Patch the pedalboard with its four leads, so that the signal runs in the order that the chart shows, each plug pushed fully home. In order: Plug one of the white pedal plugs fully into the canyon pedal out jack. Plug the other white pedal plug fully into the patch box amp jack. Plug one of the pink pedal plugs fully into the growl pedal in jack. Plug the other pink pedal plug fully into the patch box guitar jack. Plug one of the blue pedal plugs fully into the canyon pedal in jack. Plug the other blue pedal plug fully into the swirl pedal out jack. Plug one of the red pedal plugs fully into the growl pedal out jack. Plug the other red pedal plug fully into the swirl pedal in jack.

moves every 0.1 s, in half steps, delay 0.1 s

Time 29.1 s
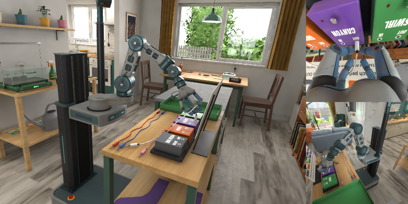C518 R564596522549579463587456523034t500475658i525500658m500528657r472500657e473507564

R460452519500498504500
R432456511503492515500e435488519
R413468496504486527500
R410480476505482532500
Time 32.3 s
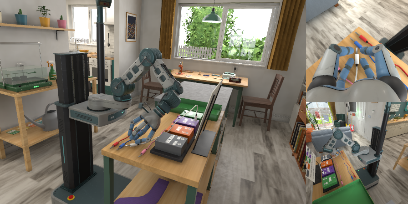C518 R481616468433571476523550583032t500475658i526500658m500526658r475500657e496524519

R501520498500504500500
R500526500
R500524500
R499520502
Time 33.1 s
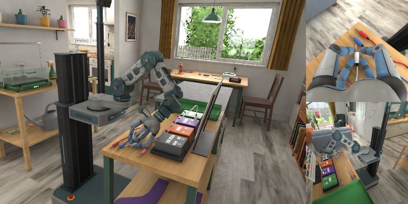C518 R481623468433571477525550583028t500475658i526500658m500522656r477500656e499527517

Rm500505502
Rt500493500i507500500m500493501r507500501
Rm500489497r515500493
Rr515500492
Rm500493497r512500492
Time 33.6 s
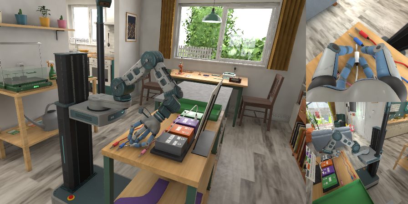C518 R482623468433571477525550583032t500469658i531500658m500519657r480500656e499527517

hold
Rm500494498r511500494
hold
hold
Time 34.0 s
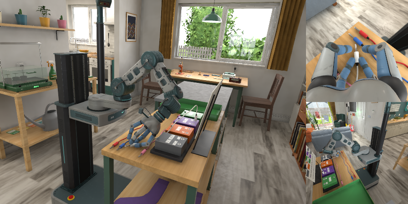C518 R482623468433571477525550583032t500468658i532500658m500519657r480500655e499527517

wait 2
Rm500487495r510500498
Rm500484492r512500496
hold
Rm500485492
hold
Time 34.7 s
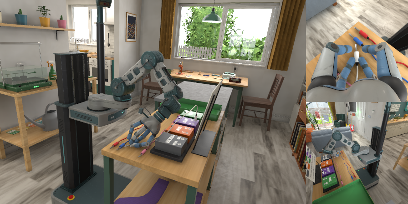C518 R482623468433571477525550583032t500468658i532500658m500518657r480500656e499527517

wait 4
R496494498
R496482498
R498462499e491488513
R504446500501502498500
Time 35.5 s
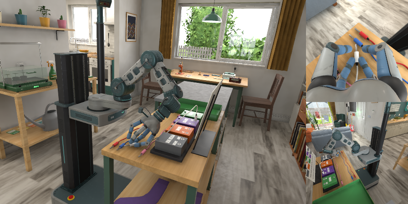C518 R481620467433571477525550583031t500468658i532500658m500518656r479500657e497525518

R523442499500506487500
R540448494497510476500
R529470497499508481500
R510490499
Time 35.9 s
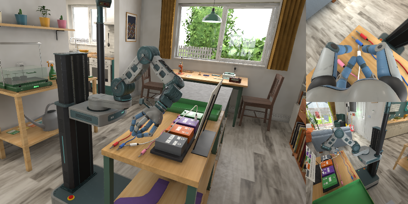C518 R487609467441578479534547581022t500468658i532500658m500508652r488500653e491520521

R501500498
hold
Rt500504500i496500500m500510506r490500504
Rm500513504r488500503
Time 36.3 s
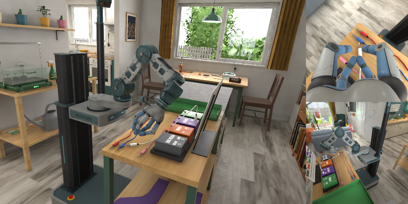C518 R488609467442579480535546581022t500468658i532500658m500508652r487500654e491520521

Rr488500503
Rm500510502r490500502
Rm500510502r494500501
hold
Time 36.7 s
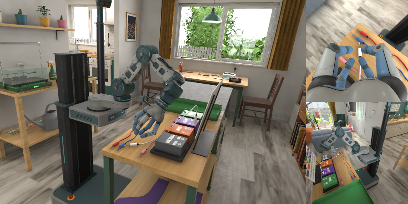C518 R488609467442579480535547581031t500471658i529500658m500522656r474500657e491520521

hold
hold
hold
hold
R478508502500498509500t500503499i496500499m500496499r504500499
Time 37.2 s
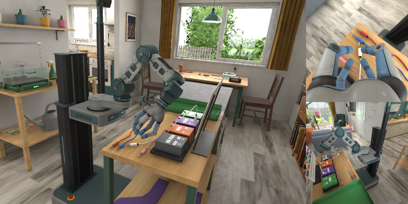C518 R488609467442579480535547581038t500472658i529500658m500528657r472500657e491520521

R461520504500494516500t500510496i485500494m500485494r515500494
R468534505502494517500t500504499i494500498m500494498r506500498
R483540502501494514500t500510496i485500493m500485493r515500493
R495528502500496509500t500499501i500500501m500500501r500500501
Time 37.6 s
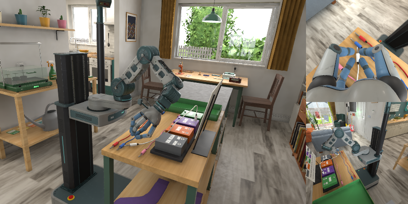C518 R481614468434573479528549583022t500478655i519500654m500519654r481500654e495523519

R499510502t500496503i507500504m500507504r493500504
Rt500493503
Ri507500503
R500502500
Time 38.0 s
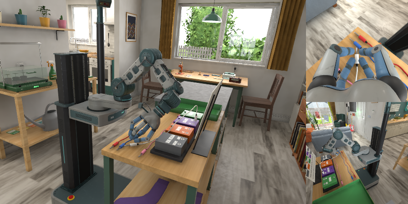C518 R481616468433571478525550583027t500476657i522500657m500522657r478500657e496524519

R500510500
R500520500m500501500r499500500
R500526500
R500524500
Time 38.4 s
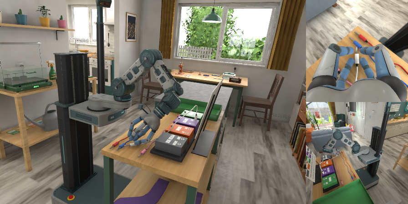C518 R481619468433571478525550583032t500474657i525500658m500525658r475500658e497526518

R500520500
R500514500
R500510500
hold
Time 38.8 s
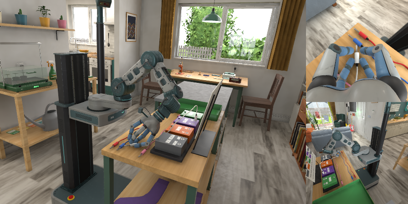C518 R481623468433571478525550583029t500474657i525500658m500523656r477500656e498527517

Rm500504502r496500502
Rm500505502
Rt500493500i508500500m500493500r507500500
Rm500489497r511500497
hold
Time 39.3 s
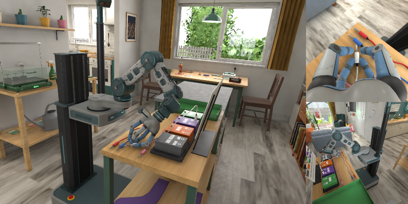C518 R481623468433571478525550583030t500471657i528500658m500520656r480500657e498527517

Rm500493497r507500497
hold
hold
Rr506500498
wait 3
Rm500487495r513500495
Rm500486494r515500494
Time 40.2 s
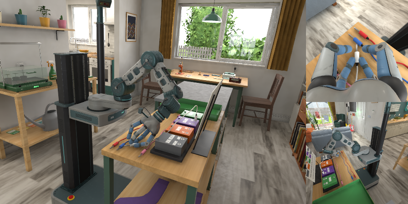C518 R481623468433571478525550583033t500467657i533500658m500520657r480500657e498527517

hold
hold
hold
Rr513500494
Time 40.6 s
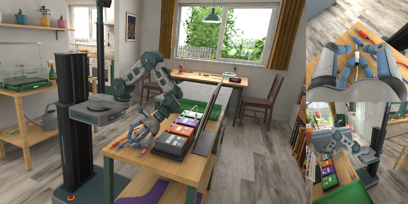C518 R481623468433571478525550583033t500467657i533500658m500519657r481500657e498527517

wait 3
R498494499
R498482499
R498462499
R503446499501502498500
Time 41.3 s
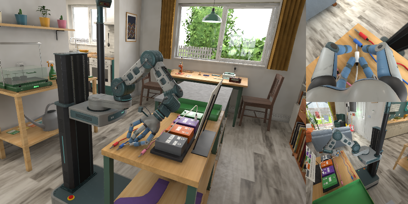C518 R481619468433571478525550583033t500467657i533500658m500519657r481500657e497525518

R522442498499506486500
R539450496497510476500
R530468498499508481500
hold
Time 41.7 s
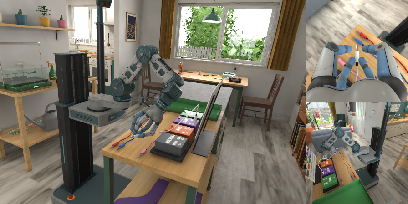C518 R487609468442579480536547581033t500467657i533500658m500519657r481500657e491519521

hold
hold
hold
hold
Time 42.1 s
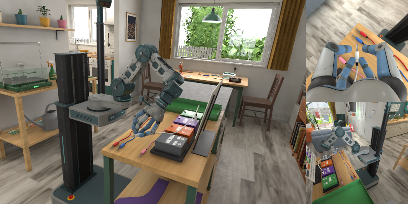C518 R487609467442579480536547581033t500467657i533500658m500519657r481500657e491519520

R519484499499506486500
R535468499497512471500
R537464500499512465500
R537470500500512463500
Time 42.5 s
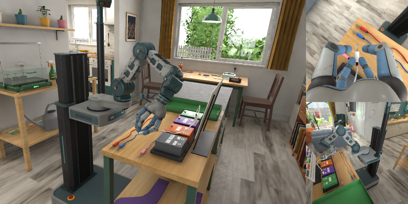C518 R493604467455587483548541577033t500467657i533500658m500519657r481500657e485515523

R535474499500514463500e457476524
R530474498499514465500
R530476500499514465500
R527480501500512463500
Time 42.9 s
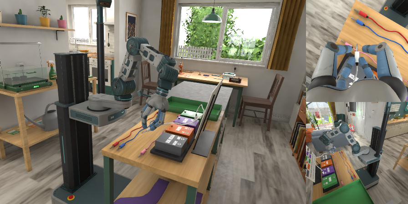C518 R500599467474595485563529572033t500467657i533500658m500519657r481500657e478511527

R527482501500512463500
R527484501497514464500
R525488500497514464500
R524488502500514463500
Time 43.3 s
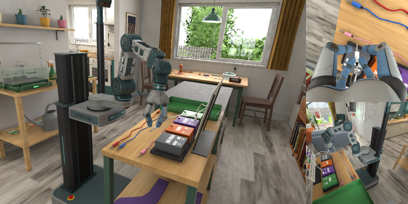C518 R508595467501599484577509564033t500467657i533500658m500519657r481500657e467507533

R524490502500514463500
R525494500500512463500
R527496501500512463500
R527498501500514463500
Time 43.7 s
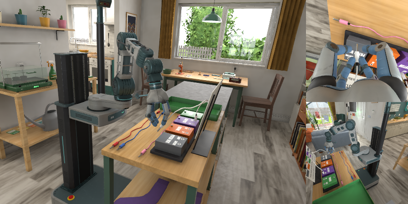C518 R514593467526595481582489556033t500467657i533500658m500519657r481500657e461506536

R528500499498514462500
R529502497498512462500
R531504497499512465500
R536508497499514465500
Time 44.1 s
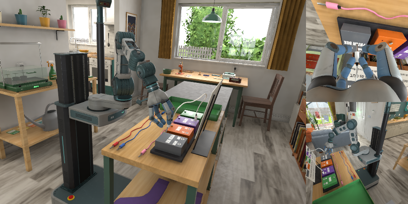C518 R521593467548585476582468548033t500467657i533500658m500519657r481500657e459505537

R541512495498514462500
R546514491499512465500
R550514484499508477500
R552514480500504488500
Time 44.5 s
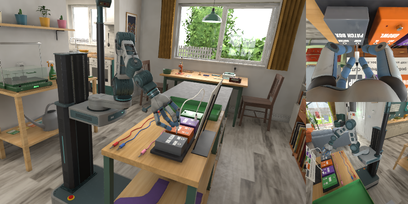C518 R532595465563572471576450541033t500467657i533500658m500519657r481500657e461506532

R534510487
hold
hold
hold
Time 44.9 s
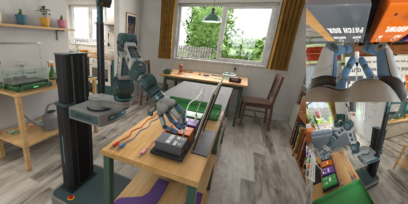C518 R536596463564570470575448541033t500467657i533500658m500519657r481500657e463507529

hold
hold
R499506502
R499510502497500501500
R500512500
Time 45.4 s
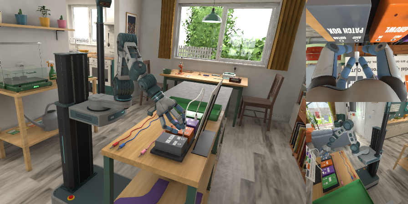C518 R536597463564570470575449541033t500467657i533500658m500519657r481500657e464507528

R500512500500500500500
R500512500
R498512499
R500508500
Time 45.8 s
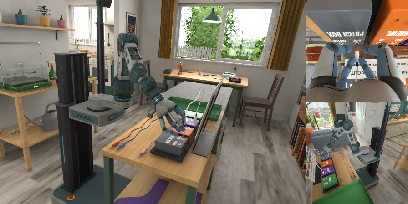C518 R536600463564570470575449542033t500467657i533500658m500519657r481500657e464508527

R500504500
hold
hold
R500506500
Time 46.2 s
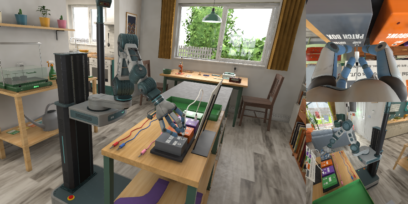C518 R536601463564570470575449542033t500467657i533500658m500519657r481500657e464508526

R500514500
R500516500
R500516500
R499514502
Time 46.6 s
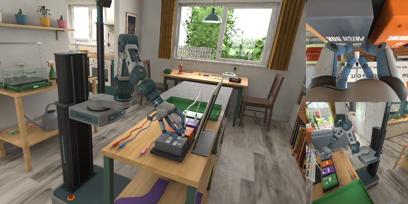C518 R536603463565570470575449542033t500467657i533500658m500519657r481500657e465508524

hold
hold
hold
hold
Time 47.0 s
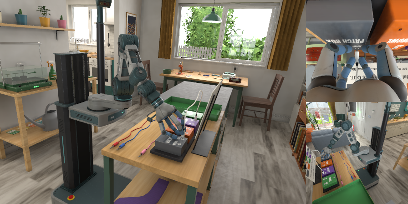C518 R536604463565570470575449542033t500467657i533500658m500519657r481500657e465509524

R500502500
Rt500502500i498500500m500507499r493500499
hold
Ri498500500m500507499r493500499
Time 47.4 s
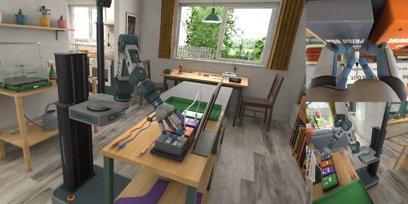C518 R536604463564570470575449542034t500468657i532500658m500522656r478500657e465509524

Rm500508499r492500499
Rm500507501r493500501
Rm500504501r496500501
Rm500501502
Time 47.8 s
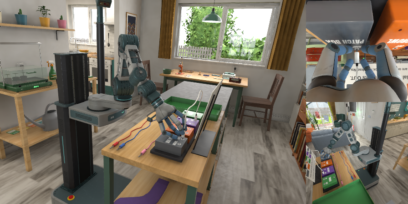C518 R536605463564570470575449542042t500469657i531500658m500530656r470500656e465509524

Rr500500501
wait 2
R506482497503500506500
R513466493506498515500
R515458494505498516500
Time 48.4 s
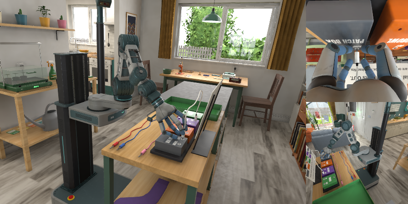C518 R537602463562573471577451541042t500469657i531500658m500530658r469500658e466508526

R513460493506500515500
R507474495504500509500
hold
hold
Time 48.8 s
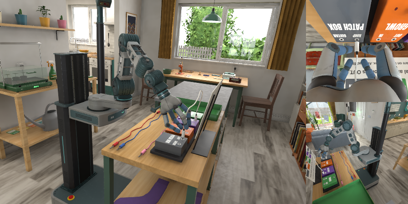C518 R538596462556579474581456540042t500469657i531500658m500530658r469500658e466508528

Rt500511500i492500500m500493501r508500500
Rt500510503i493500501r507500501
Rt500510502i493500501m500493501r507500501
Rt500513500i493500501m500493501r507500501
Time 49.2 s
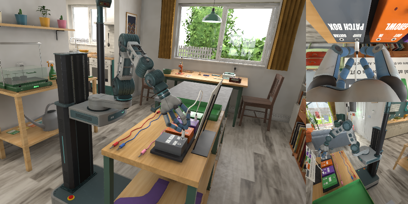C518 R538596462556579474581456540026t500479660i524500658m500524659r475500658e466508528

Rt500512498i493500501m500493501r507500501
Rt500508498i493500500m500493500r507500500
Ri492500500m500491499r508500500
Rt500503498i491500498m500491498r509500498
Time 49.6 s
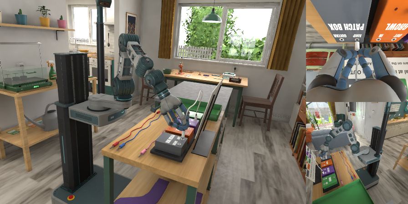C518 R538596462556579474581456540008t500489658i516500659m500517659r483500659e466508528

Rt500504498
Rt500505497
Rt500503499i496500499
Rt500501500i493500498
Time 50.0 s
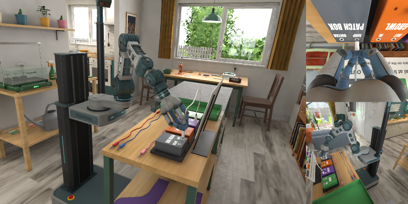C518 R538596462556579474581456540005t500491657i512500658m500514659r487500659e466508528

Ri491500496
R500502500i489500495
R500506500i488500494
R498512499i487500493
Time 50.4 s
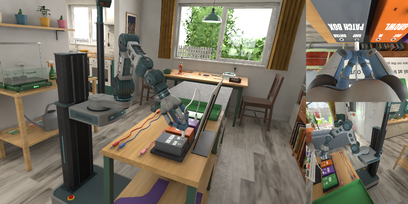C518 R538596462556579474580456540005t500490658i509500658m500514659r487500659e466508528

R497520501
R499526502i492500495
R502530501t500499500i494500495
R502534501t500497501i496500496
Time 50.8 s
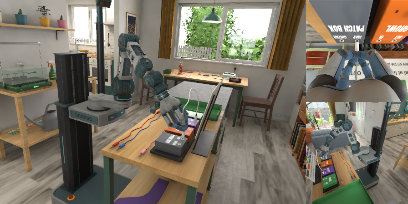C518 R538598462556578474580456540003t500492657i508500656m500514659r486500659e466508527

R500530500t500496502i498500497
R500526500
R500526500
Rt500496503i501500502
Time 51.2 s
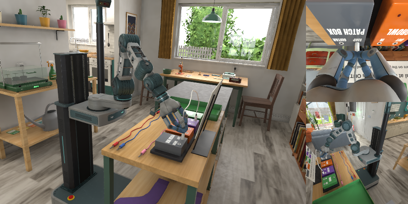C518 R538600462557578473580456541003t500493656i509500655m500514659r486500659e467508526

Rt500494504
Rt500493505
Rt500491506
Rt500489506
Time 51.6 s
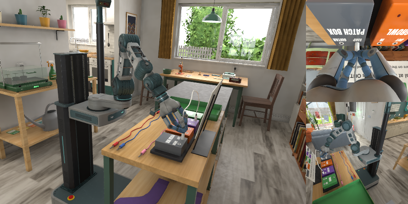C518 R538599462557578473580456541002t500493657i512500658m500514660r486500659e467508526

Rt500486507
R503522499t500484507
R503510499t500482506
R503502499t500480506
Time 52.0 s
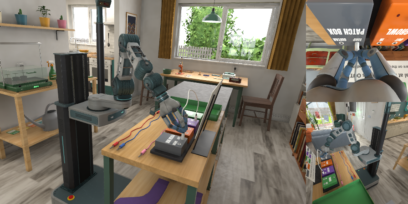C518 R538599462556578474580456540004t500491658i512500658m500514660r486500659e466508526

R501498498t500480505
Rt500483504
R500496500t500507497
Rt500515495
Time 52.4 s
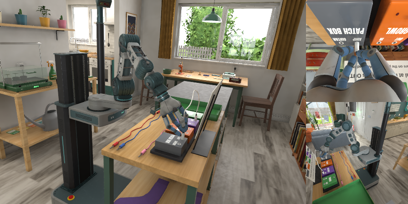C518 R538599462556579474581456540020t500475662i511500658m500514659r486500659e466508527

Rt500515496
R500498500
Rt500492499i511500500m500509498r491500498
Rt500481500i520500500m500520497r480500497
